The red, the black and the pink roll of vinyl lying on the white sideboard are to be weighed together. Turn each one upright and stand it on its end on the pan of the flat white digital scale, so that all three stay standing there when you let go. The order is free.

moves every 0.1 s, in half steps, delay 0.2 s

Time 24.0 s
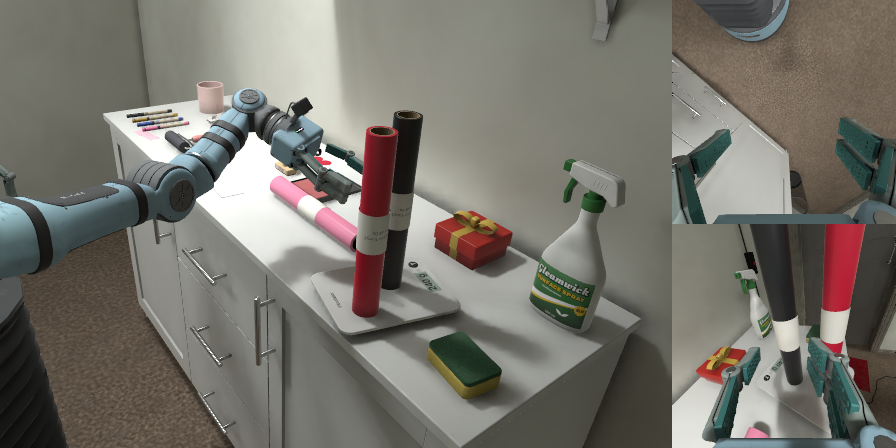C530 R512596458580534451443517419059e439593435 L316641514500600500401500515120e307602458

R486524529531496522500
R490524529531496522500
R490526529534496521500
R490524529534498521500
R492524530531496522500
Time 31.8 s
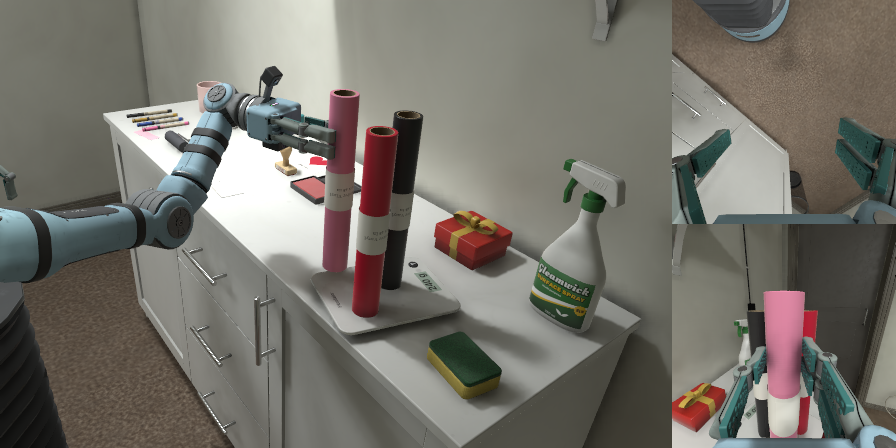C530 R504574448582500443443500418042e437604433 L316641514500600500401500515120e307602458

R521512484
R521520484
R514524489
R506522496
R501518498
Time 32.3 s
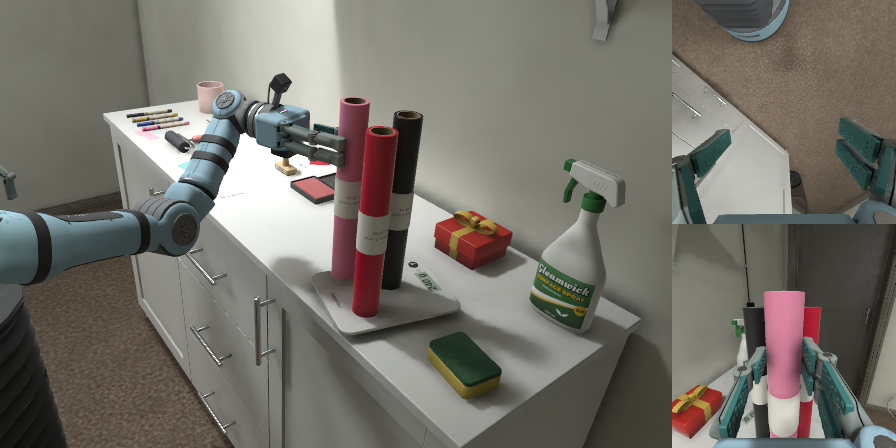C530 R508576445582500443443501418042e440607430 L316641514500600500401500515120e307602458

R498512499
R498506499
R500506500499500502500
hold
hold
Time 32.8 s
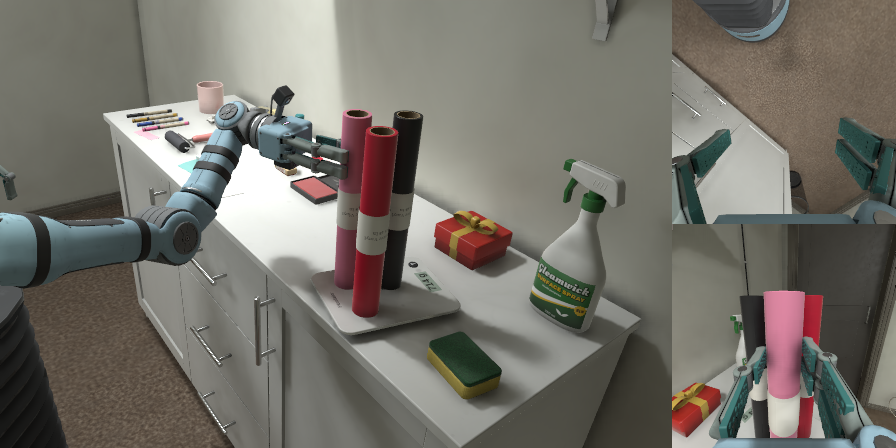C530 R509580444582500443443501418042e441609428 L316641514500600500401500515120e307602458

R502506501499500502540
R502506501499500502540
R502504501499500502540
R500500500499500502529
hold
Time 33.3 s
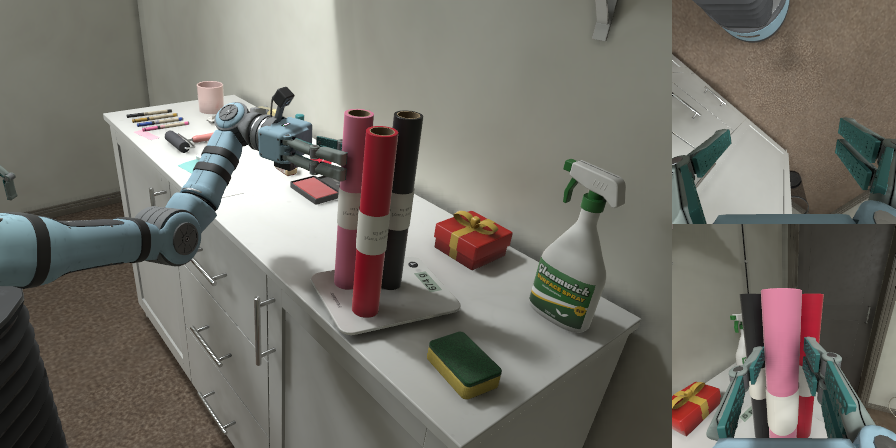C530 R509581444582500443443501418056e441609428 L316641514500600500401500515120e307602458

hold
R491500505
R478500514
R463498524
R450498533
